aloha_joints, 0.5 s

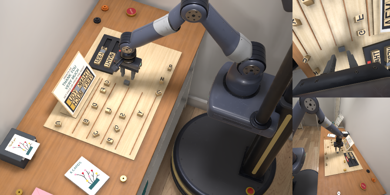R joints -15 51 80 0 49 -76, 544 127 73, 0 0 -100, 100 1 0, 36. Torso joints 531. Base. Camera 114 1168 1617, 17 -52 -84, -93 -36 4
[-0.255, 0.889, 1.390, 0.000, 0.861, -1.320, 0.33, 0.531, 0.000, 0.000, 0.000]

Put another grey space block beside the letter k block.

[-0.257, 0.974, 1.374, -0.003, 0.790, -1.286, 0.33, 0.531, 0.000, 0.000, 0.000]
